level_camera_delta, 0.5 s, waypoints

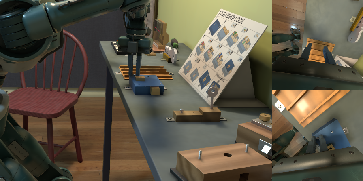R 15 394 1523, 1 100 0, 97 -1 -24, 14. L 6 290 1779, 0 100 1, 99 0 16, 41. Base. Camera 438, 2 29 96, 100 -5 0

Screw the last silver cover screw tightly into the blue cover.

R500500500500500500486 L500500500 B500500500
